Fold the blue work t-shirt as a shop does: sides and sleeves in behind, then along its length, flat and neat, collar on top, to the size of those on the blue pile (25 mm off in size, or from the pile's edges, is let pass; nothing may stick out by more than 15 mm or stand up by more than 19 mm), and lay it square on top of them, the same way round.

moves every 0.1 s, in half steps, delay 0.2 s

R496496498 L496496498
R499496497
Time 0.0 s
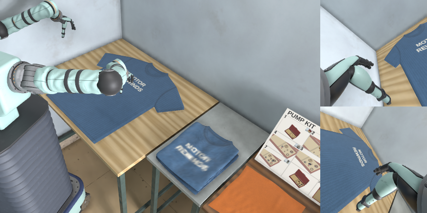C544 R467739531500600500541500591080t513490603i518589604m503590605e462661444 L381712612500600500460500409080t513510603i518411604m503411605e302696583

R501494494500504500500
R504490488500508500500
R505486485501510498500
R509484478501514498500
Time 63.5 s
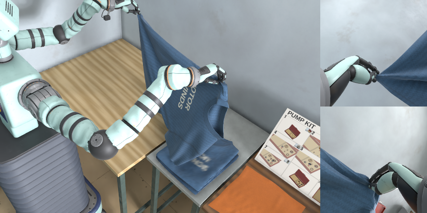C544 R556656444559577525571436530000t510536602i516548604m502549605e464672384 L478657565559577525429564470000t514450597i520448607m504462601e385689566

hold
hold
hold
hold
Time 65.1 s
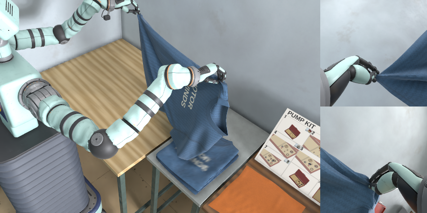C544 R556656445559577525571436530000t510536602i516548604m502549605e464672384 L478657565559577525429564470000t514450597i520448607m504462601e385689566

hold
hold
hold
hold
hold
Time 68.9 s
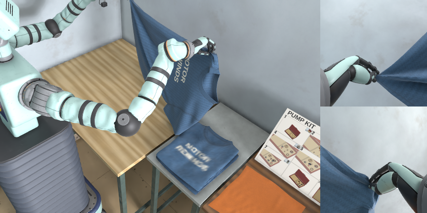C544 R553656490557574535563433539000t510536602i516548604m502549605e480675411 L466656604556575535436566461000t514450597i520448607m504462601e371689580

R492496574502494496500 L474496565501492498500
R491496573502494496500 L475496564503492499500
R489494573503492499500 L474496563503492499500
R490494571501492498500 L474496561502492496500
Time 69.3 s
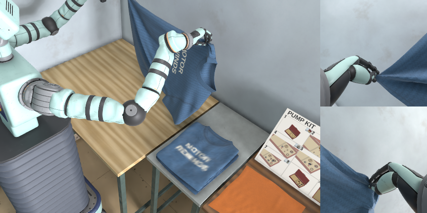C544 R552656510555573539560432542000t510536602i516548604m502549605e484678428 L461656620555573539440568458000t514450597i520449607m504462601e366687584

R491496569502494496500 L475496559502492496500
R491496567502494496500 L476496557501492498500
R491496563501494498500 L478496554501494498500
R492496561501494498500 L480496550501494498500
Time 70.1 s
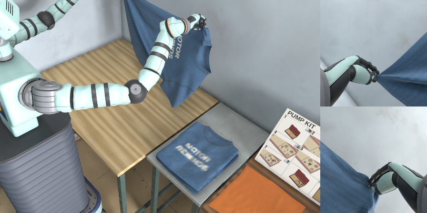C544 R550656540552572546554430547000t510536602i516548604m502549605e482676453 L452656646553572546446570453000t514450597i520449607m504462601e361681587

R493496537501496498500 L484496532503496499500
R494496530 L487498527501496498500
R496494527501498498500 L489496522
R496494522501498498500 L489494517500498500500
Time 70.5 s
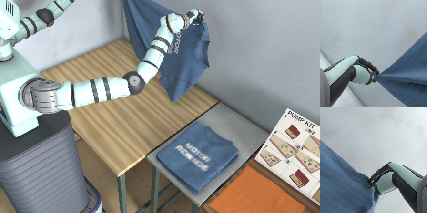C544 R549656549551571548552430549000t510536602i516548604m502549605e480674460 L450656654552571548448570452000t514450597i520449607m504462601e361679587

R495496515 L490496511500496500500
R494496508501498498500 L493496505
R496496503 L496496503
hold
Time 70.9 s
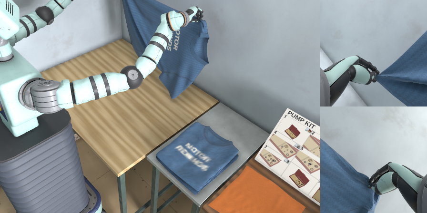C544 R549656555551571549551430549000t510536602i516548604m502549605e478672465 L448656659551571549449570451000t514450597i520449607m504462601e361676587

hold
hold
hold
hold
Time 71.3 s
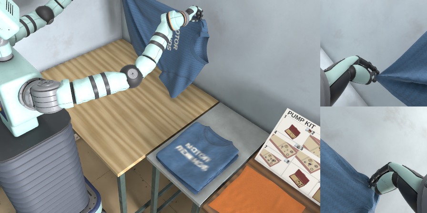C544 R549656556551571549550429549000t510536602i516548604m502549605e478672466 L448656660551571549449571450000t514450597i520449607m504462601e362675587

R495498496 L496496494
L497496492
R495496496
hold
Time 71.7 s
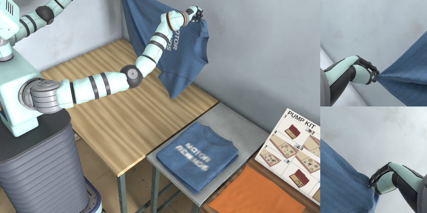C544 R549656556551571549550429549000t510536602i516548604m502549605e478672465 L448656660551571549449571450000t514450597i520449607m504462601e362676587

hold
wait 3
R495498496 L495498496
R494500495 L494500495
R493504492 L492504494
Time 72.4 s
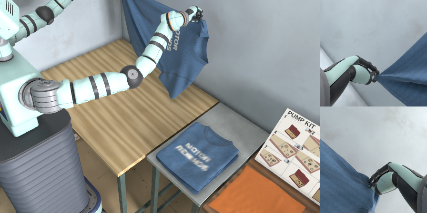C544 R549656555551571549550429549000t510536602i516548604m502549605e478672465 L448656659551571549449571450000t514450597i520449607m504462601e362676587

R491508491499500502500 L490508493
R489512490 L489514490500498500500
R490516488 L488516488
R488520488499500502500 L486520487499498502500e484520505
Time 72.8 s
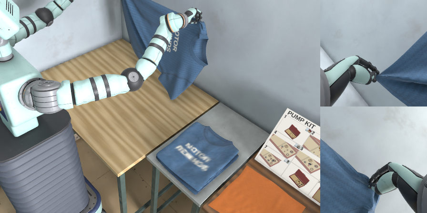C544 R547658554550571549551430550000t510536602i516548604m502549605e479675463 L447659658550571549450571450000t514450597i520449607m504462601e360680588

R485522486 L484522488499496502500
R482526482499500502500 L481524484
R481528480 L480528481499498502500
R479530479499500502500 L478530480497498501500
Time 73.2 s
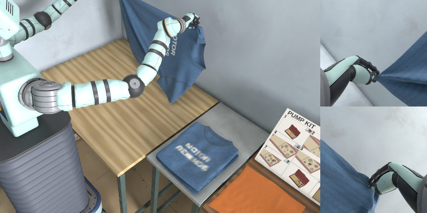C544 R545663552550572549552430550000t510536602i516548604m502549605e480679460 L444664656549571550450570449000t514450597i520449607m504463601e356684589

R479532479498500504500e503522470 L475532479497498501500
R476534477 L474536476498498504500
R475536474497500501500 L474536476496498503500
R475540474496500503500 L472538475
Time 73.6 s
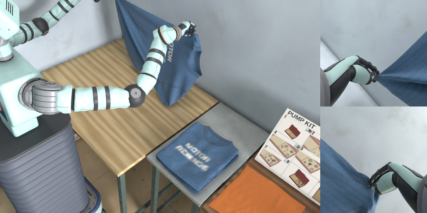C544 R540672547549573548553432550000t510536602i516548604m502549605e482687451 L439673651547573550450568447000t514450597i520449607m504463601e349695590

R473540473 L472540475496498503500
R471540472496498503500 L470542474
R471544472496498503500 L469542472498498504500
R470544470498500504500 L468542471496496503500
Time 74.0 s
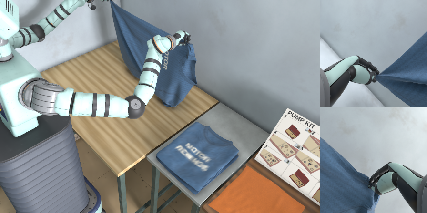C544 R535682541547575546554434552000t510536602i516548604m502549605e482694443 L433682645545575549450567445000t514450597i520449607m504463601e343705588

R468542469498500504500 L468542471496498503500
R468542469496500503500 L468542471496498503500
R468542469496500503500 L468542471496498503500
R468540469496500503500 L468542471496498503500
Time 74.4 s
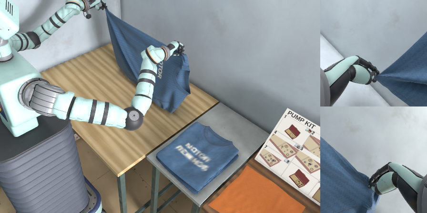C544 R528692535546577545555436553000t510536602i516548604m502549605e480701435 L426692639542576548450564442000t514450597i520449607m504463601e336714585

R468540469496500503500 L468540471496498503500
R468538469498500504500 L468538469498498504500
R468536469498500504500e490514466 L468538469498496504500
R468534471496500503500 L469536472496498503500
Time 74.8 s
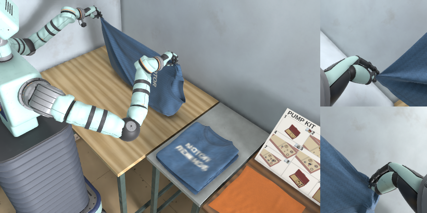C544 R522701529545578544556438554000t510536602i516548604m502549605e478705428 L420701633541578548450563440000t514450597i520449607m504463601e331720582

R469532472496500503500 L469532472496498503500
R471530472496500503500 L470530474
R471528472m502489494 L472530475497498501500e472518484
R473526473499500502500 L474526476497498501500
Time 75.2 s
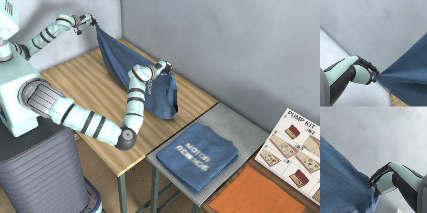C544 R515709522543580542557440555000t510536602i516548604m502549605e475709421 L413709627538579547450561439000t514450597i520449607m504463601e324727578

R476522477498500504500t506527485 L476522477498498504500
R478518480 L477520478
R478518480 L480518481497498501500
R480516481497500501500 L481516484
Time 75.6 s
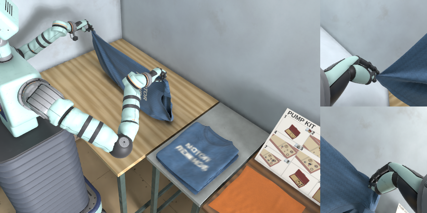C544 R509716516542581541558441556000t511536602i516548604m504549605e471713413 L408716621536581546450559437000t514450597i520449607m504463601e317732573

R485512486 L485512486
R486508488 L488510488499500502500
R489506490499500502500 L489508490
R493504492 L490504493
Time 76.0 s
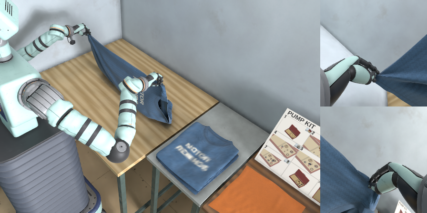C544 R506719513542582540559442557000t511536603i516548604m504549605e469715410 L404720618536581546450558436000t514450597i520449607m504463601e314734570

R494500495
L496498498
hold
hold
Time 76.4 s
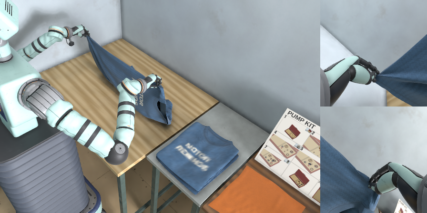C544 R505720512541582540559443557000t511536603i516548604m504549605e468715409 L403721617535582546450558436000t514450597i520449607m504463601e312735569

hold
hold
R498496499 L498498499
R500496500 L499498502
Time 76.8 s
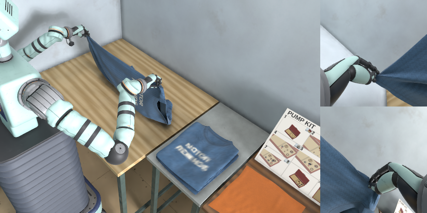C544 R505720512541582540559443557000t511536603i516548604m504549605e468715409 L403721617535582546450558436000t514450597i520449607m504463601e312735569

hold
hold
hold
hold
hold
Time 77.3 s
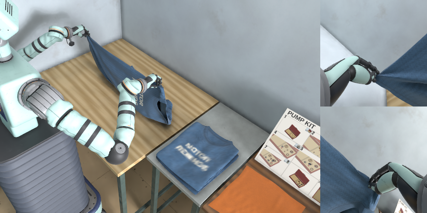C544 R505720512541582540559443557000t511536603i516548604m504549605e469715409 L404721617535582546450558436000t514450597i520449607m504463601e312734569

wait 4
B494500500
B480500500
B466500500
R485488486 B457500499
B454500499
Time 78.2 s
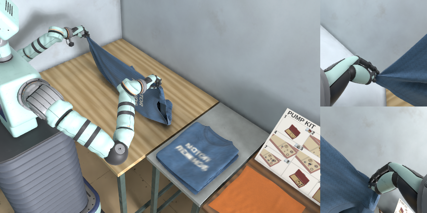C544 R502722510540583539560444557000t511536603i516548604m504549605e463715403 L401722615535582545449557435000t514450597i520449607m504463601e306735563

B461500500
B474500500
hold
hold
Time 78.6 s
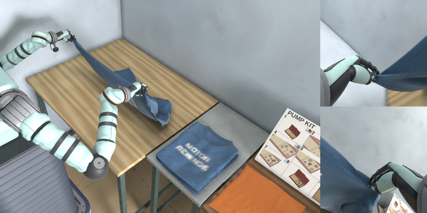C544 R487719494542581540559442556000t511536603i516548604m504549605e452715393 L386719600536581546450559436000t514450597i520449607m504463601e296734553

hold
hold
hold
hold
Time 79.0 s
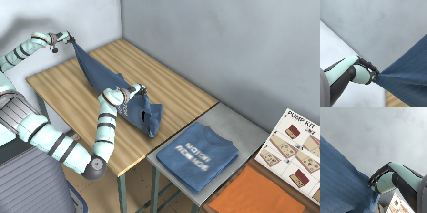C544 R489721496541583539560443557000t511536603i516548604m504549605e451715392 L387722601535582545449557436000t514450597i520449607m504463601e295734552

hold
hold
hold
hold
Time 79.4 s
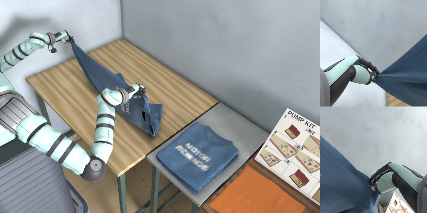C544 R487720494541582540559443557000t511536603i516548604m504549605e450715391 L385720599536581546450558436000t514450597i520449607m504463601e295734551

hold
hold
R494498495 L494498495
R495502496 L495502496
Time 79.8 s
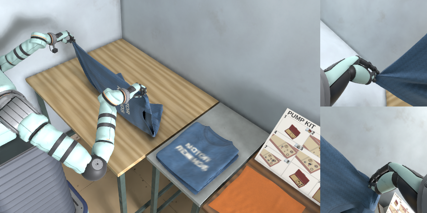C544 R488721495541582540559443557000t511536603i516548604m504549605e451715392 L386721600535582545449558436000t514450597i520449607m504463601e295734551

R495506496499500502500 L495508497499500502500
R494512495 L493512496497498501500
R491516491497500501500 L489516490497498501500
R488518488496500503500 L486518487496500503500
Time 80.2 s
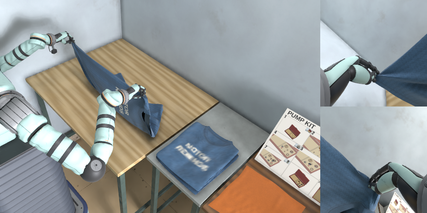C544 R487722494540583539560444557000t511536603i516548604m504549605e450716391 L385723599535582545449557435000t514450597i520449607m504463601e294735550

R485524486496500503500 L485524486496498503500
R483528485496500503500 L483528485496498503500
R484534483496500505500 L481532484494498504500
R482536482496500505500 L480536481494498504500
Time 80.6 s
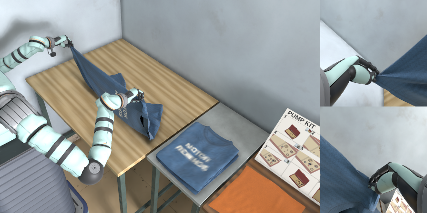C544 R484728491539584537561446558000t511536603i516548604m504549605e447718388 L383728597533584543449554433000t514450597i520449607m504463601e291738546

R480538481496500505500 L478540480496498505500
R477540478495500506500 L477540480496498505500
R477542478495500506500 L476542477493498505500
R476544477495500506500e483506480 L476544477493498505500e476506477
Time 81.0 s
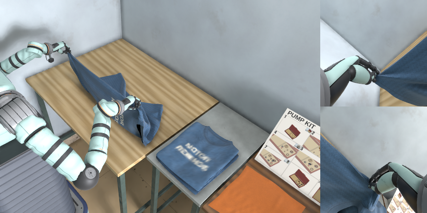C544 R480737487536587535563450560000t511536603i516548604m504549605e443721384 L378737593530586540449550430000t514450597i520449607m504463601e286740541

R474546476493500505500e484504479 L473546478493496505500e474506476
R474548476493500505500 L474546476493496505500
R477546475495500506500 L474546476493498505500
R475546474495498506500 L472546475491498505500
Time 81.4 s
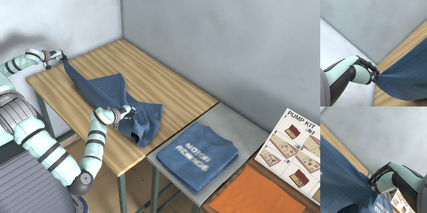C544 R475746483532590531564455562000t511536603i516548604m504549605e440722381 L373747588526589537448545427000t514450597i520449607m504463601e282742536

R474544476493498505500 L472546475493496505500
R474544476493500505500 L474544476494496504500
R477542475495500506500 L476542477494498504500
R476540477496500505500 L475540479493500505500
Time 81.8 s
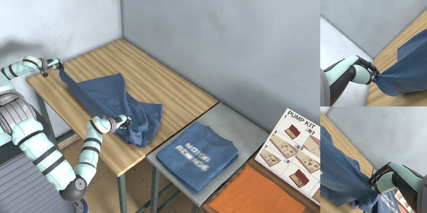C544 R469759477527593526566462565000t511536603i516548604m504549605e433725375 L367759582521592532448538423000t513450597i520449607m504463601e275744527

R477538480496500505500 L475536479494500504500e474494485
R478534480496500505500 L477534480494500504500
R480530481496500505500e487500489 L479532483496500505500
R482528482496500505500e489498490 L481528484496500503500
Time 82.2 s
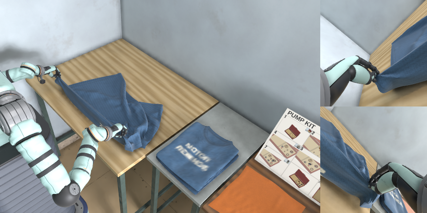C544 R465767472524594524567466566000t511536603i516548604m504549605e430726373 L362767577519594528448534422000t513450597i520449607m504463601e271743524

R484524483496500505500e488502492 L483524485496500503500
R486520487e490504493 L486520488496500503500
R489516490497500501500e494502495 L489516490496500503500
R491512491497500501500 L491512491
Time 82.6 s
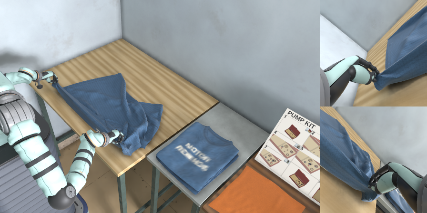C544 R460775468521596520568471567000t511536603i516548604m504549605e426727370 L358775573516596525447530421000t513450597i520449607m504463601e267742520

R494506495499500502500 L494508495497500501500
R495502497 L496504498
hold
L498498499
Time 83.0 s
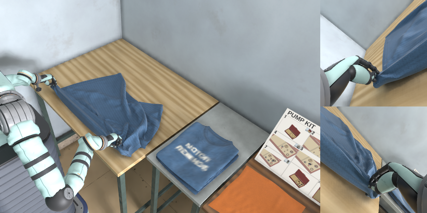C544 R459778466520596519569472567000t511536603i516548604m504549605e425727370 L356778572515596523447527420000t513450597i520449607m504463601e267742519

R500498500
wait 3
R499500497499500502500 L498500499
R495504496 L495504497499500502500
R493510492496500503500 L492510494496500503500
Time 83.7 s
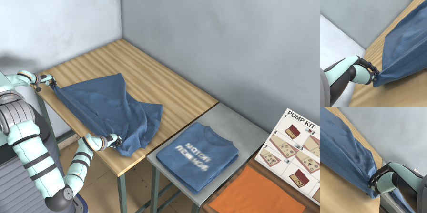C544 R458778466519596519569473567000t511536603i516548604m504549605e425727370 L356778571515596523447527420000t513450597i520449607m504463601e266742518

R492514489496502505500 L489514490494500504500
R488518488495502506500 L484518488494500504500
R485520486493500505500 L482520487493500505500
R484518483493500505500 L482520487493500505500
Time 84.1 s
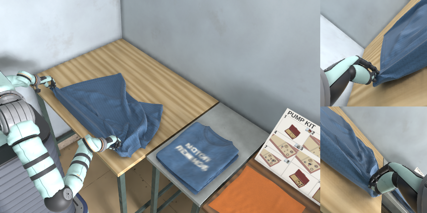C544 R457781465517597517570476567000t511536603i516548604m504549605e424727369 L354781570513597520446524419000t513450597i520449607m504463601e266742518

R484518483495500506500 L483520485493500505500
R483514485495500506500 L483518485494500504500
R485510486495500506500 L486514488494500504500
R489506490 L489508490
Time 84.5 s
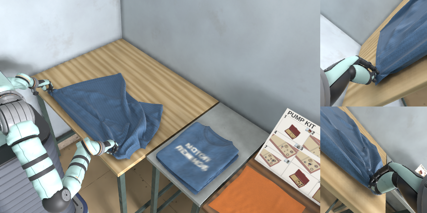C544 R454786461513598513571482568000t511536603i516548604m504549605e423727368 L350786567510598515445518418000t513450597i520449606m504463601e264741516

R494504495497500501500 L494504495
R497500496 L496500498499500502500
L498498499
hold
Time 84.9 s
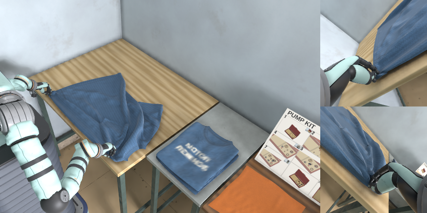C544 R451788459510599510571486569000t511536603i516548604m504549605e422727367 L348789564508599512445515418000t513450597i520449606m504463601e262740515

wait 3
R500498500 L502498501
hold
hold
R500498500
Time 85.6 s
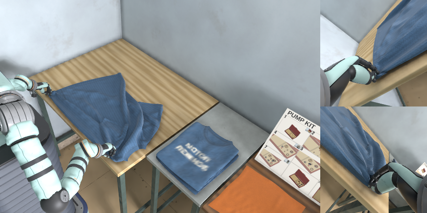C544 R451788458510599510571486569000t511536603i516548604m504549605e422727367 L348789564507599512445514418000t513450597i520449606m504463601e262741515

hold
Lt503488493i496524489
Rt505517492i501488495m500495497 Lt502498498i497518492m500495501
Rt503497499i501502499m500505499 Lt500518505i498503497m500485503
Rt502483502i501513501m500512500 Lt500528507i498491499m499481504
Rt501480502i500515501m500513501 Lt499531508i496488499m500480504
R500498500t500482502m500510501 Lt500533506i497488500
